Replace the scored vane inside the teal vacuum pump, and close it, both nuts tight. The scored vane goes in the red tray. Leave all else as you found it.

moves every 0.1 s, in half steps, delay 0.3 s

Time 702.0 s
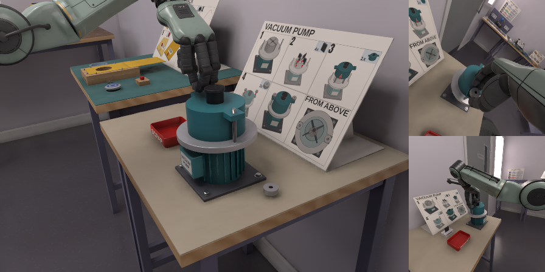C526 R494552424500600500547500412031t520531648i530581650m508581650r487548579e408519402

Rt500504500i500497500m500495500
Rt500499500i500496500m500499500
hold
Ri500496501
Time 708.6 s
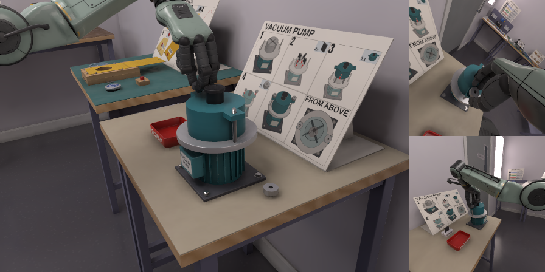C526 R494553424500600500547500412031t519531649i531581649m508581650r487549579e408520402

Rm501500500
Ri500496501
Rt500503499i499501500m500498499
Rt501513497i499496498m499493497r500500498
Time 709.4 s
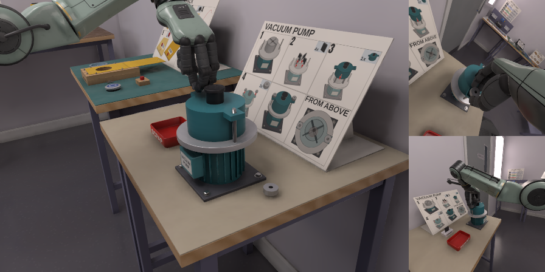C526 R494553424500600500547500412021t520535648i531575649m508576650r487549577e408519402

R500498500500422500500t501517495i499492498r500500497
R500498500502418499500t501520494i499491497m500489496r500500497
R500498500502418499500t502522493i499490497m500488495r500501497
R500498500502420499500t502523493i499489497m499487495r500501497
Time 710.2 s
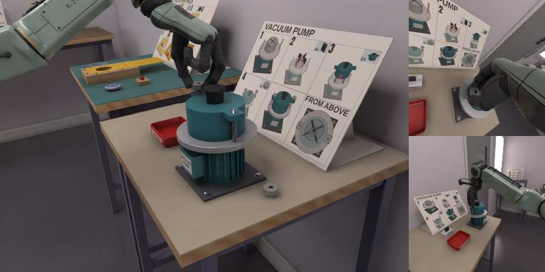C526 R494553424499600499600501492020t520535648i531574649m508575650r487550570e395531387

R502498499502428499500t501524492m500488495r500501499
R502498499502428501500
R502498499502426501500
R502498499501424502500
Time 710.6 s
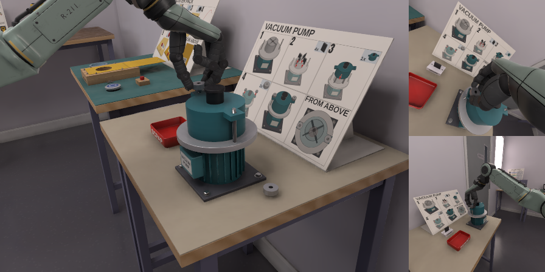C526 R494553424500600499589500546020t520535648i531574649m507574650r487551567e396532381

R502498499501422502500
R502498499501420502500
R502496501501418502500
R502496501501414502500
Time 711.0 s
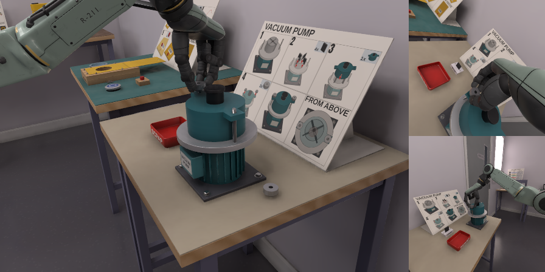C526 R494553424500600499548501588020t520535648i531574649m508574650r487551567e406528378

R502496501501414504500
R502496501501418504500
R501494502501444502500
R501490502498476501500
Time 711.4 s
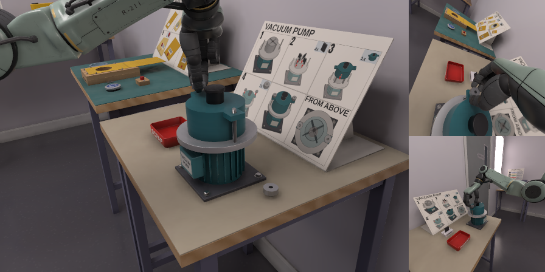C526 R494553424500600500486500599020t520535648i531575649m508574650r487551567e421516379

Rt499524492
R501490502
R501490502501502502500
hold
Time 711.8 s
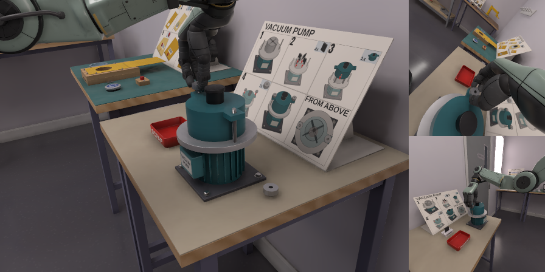C526 R494552424500600500461500592020t520535648i531575649m508574650r487551567e428510381

Rt500521493i498491497m500490495
Rt500510498i499496499m500495498
R501492502498504501500t500499500i500501500m499500500
R501492502498510501500m500501500
R500494500500518500500i500501500
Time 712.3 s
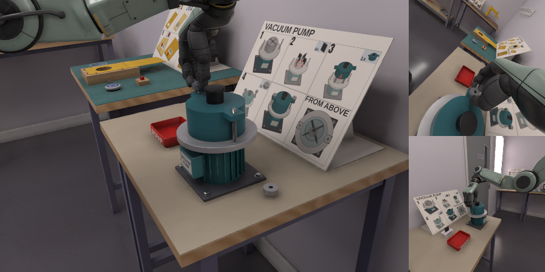C526 R494552424499600500461500592021t520535648i531575650m508575650r487551567e428510381

R499500498500540500500t500500499i500501500m500502500
R498502499498566501500t500499500i500502500m500502500
R498502501498580501500t500496500i500504500m500504500
R498502501500584500500t500497500m500503500
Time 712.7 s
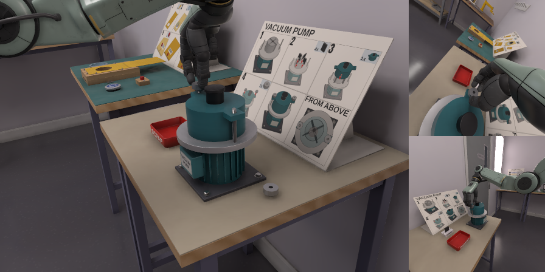C526 R494551424500600500478500598024t519533648i531577650m508576650r487551567e424514380

R498502501500584500500i500502500r500500501
R498506501499580498500t500501500m500502500r500498506
R498508501499576498500r500497508
R500508500499574498500i499501500r500497508
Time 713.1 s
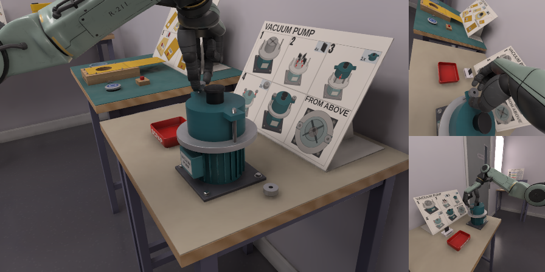C526 R494552424499600500540501592031t519530648i531580650m508579650r487551567e409526378

R501504502498574499500r500499507
R499502502498574501500
R498500501498574499500
R498502501498574499500
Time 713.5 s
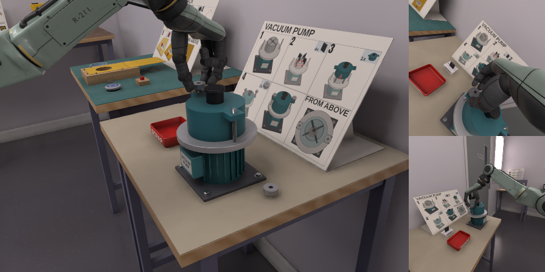C526 R494553424499600500584501555031t519531648i531581650m508581650r487548577e398531380

R501502502498574501500r500500501
R501502502498574501500
R501500502498576501500
R500502500496580501500
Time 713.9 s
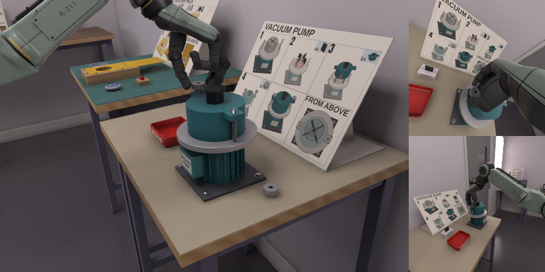C526 R494553424499600501600501501031t519531648i530581650m508581650r487548579e394532385

R500500500496582501500
R499500502496582501500
R501500502496582501500
R500500500496570501500
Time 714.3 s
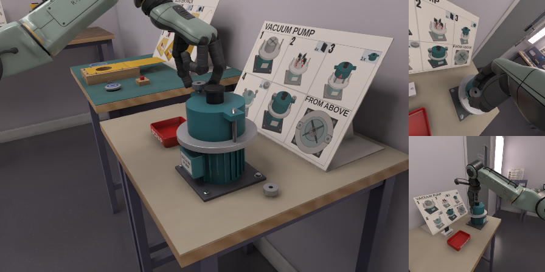C526 R494553424500600501583501444031t519531648i530581650m508581650r487548580e399527394

R499500498498538501500m500502500
hold
hold
hold
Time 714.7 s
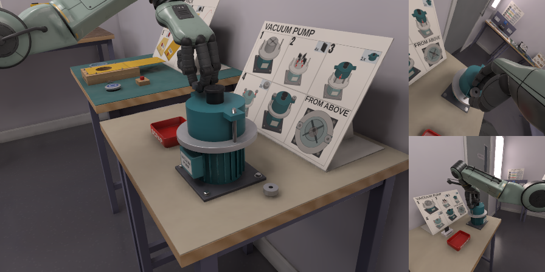C526 R494553424500600500547500412031t519531648i530581650m508581650r487548580e407520402

Rt500502500i500498500m500497500
Rt500504500i500496500m500495500
Rt500504500
Rt500501500i500496500m500495500
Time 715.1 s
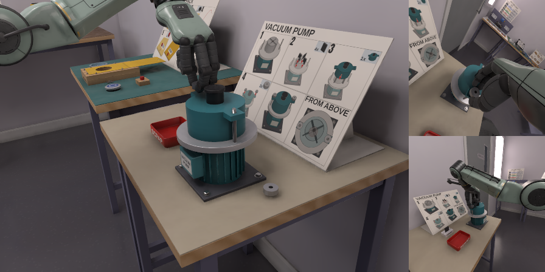C526 R494553424500600500547500412031t519531648i530581650m508581650r487548580e408520402

Rt500499500i500496500m500495500
Ri500496500m501500500
Rt501507498i500498499m500497498r500500499
Rt502518496i499495498m500493497r500500497
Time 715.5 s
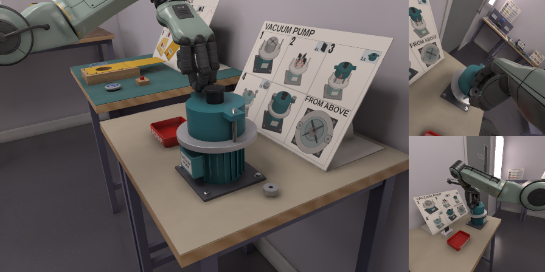C526 R494553424500600500547500412025t519533649i530576650m508576650r487548580e408520402

Rt502524493i499492497m499490496r500500496
Rt501518495i499493498m500492497
R500498500501488502500r500500496
R500498500501456502500
